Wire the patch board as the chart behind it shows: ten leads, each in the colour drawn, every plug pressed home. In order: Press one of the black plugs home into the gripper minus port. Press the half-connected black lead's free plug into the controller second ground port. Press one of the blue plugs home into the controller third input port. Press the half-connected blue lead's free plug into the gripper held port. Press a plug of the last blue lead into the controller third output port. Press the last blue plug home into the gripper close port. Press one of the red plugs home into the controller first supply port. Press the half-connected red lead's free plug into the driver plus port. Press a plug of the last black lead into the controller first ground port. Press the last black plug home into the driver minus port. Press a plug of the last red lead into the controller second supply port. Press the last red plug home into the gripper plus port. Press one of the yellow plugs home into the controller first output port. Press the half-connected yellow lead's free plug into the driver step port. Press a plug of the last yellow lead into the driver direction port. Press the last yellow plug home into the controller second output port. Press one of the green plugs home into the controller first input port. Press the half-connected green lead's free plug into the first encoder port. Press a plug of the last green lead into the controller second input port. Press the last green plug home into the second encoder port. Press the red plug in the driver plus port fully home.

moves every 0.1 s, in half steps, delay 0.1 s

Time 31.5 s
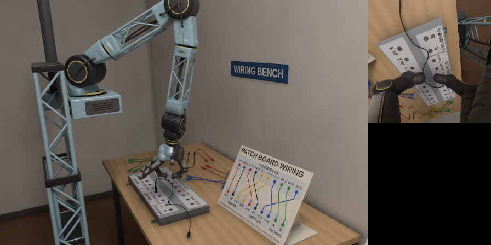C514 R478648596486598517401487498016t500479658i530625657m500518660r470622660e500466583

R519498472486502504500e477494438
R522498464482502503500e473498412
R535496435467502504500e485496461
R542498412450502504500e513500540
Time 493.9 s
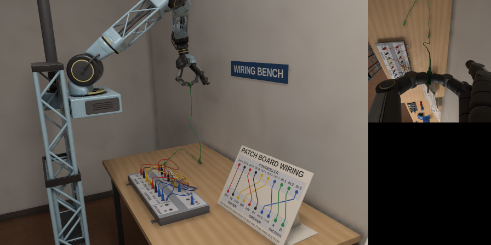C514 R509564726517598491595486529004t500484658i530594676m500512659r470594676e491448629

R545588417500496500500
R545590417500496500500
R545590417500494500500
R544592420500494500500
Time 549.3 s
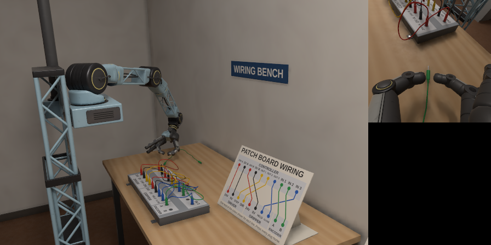C514 R463675752475568431403486521016t500479658i530625657m500519660r470624657e448548723

R500534500e499534503
R500534500e499534503
R500520500e501520502
hold
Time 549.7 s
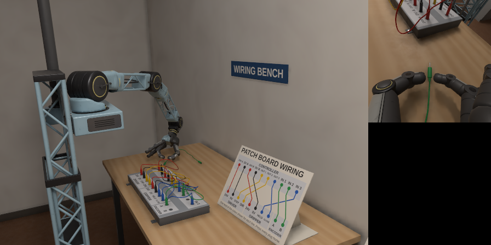C514 R463682752475568431403486521016t500479658i530625657m500519660r470624657e448555723

R502498499500500500500
hold
hold
hold
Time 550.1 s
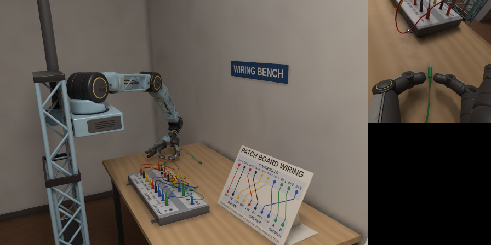C514 R463682752475568431403486521016t500479658i530625657m500519660r470624657e448555723

R497500497
R495500493500498500500
R492502492
R492504492500498500500
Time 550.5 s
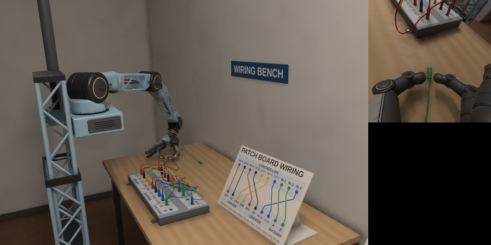C514 R463682751476568431403486520016t500479658i530625657m500519660r470624657e448554723

R494504492500498500500
R494504492500498500500
R495506493500498500500
R498508494
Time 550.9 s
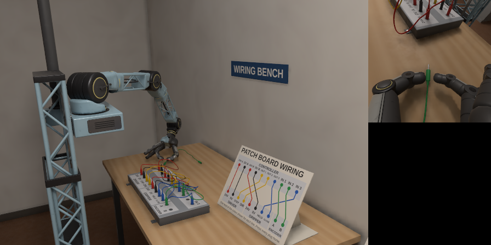C514 R461683750477568430403486519016t500479658i530625657m500519660r470624657e447553723

R499510498
R499512498
R499512498
R500510500
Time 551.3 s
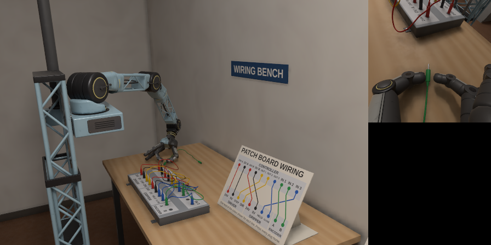C514 R461685749477568430403486518016t500479658i530625657m500519660r470624657e447555723

R500510500
R500510500
R502510499
R502510499
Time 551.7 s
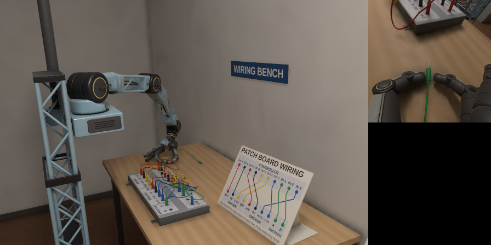C514 R461687750477568430403486518015t500480657i530625657m500519660r470624657e447558723

R500500500
R498498501
Rt500499501
hold
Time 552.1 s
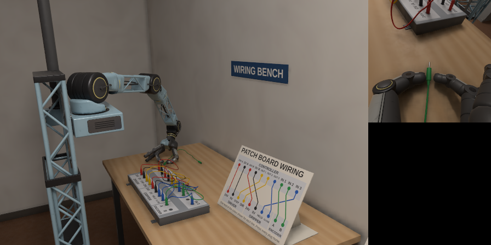C514 R461687750477568430403486518015t500480657i530625657m500519660r470624657e447558723

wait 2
R499504498t500501500m500498500
R499506498i500499501m500497499r500500501
R499508498t500505498i500495505m500492496r500497503
Rt500509496i500493506m500486492r500493506
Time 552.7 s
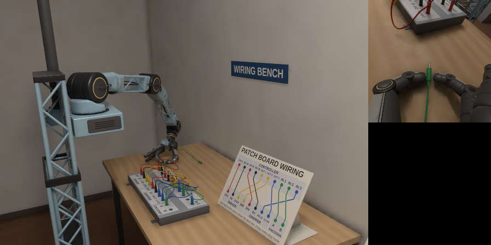C514 R461687750477568430403486518013t500480657i530625657m500517660r470625657e447558723

Rt500511495i500493506m500484491r500493506
R497504499t500510496i500492506r500492506
R499504498498498501500t500511495i500492506m500486493r500492506
R499504498i500492506r500492506
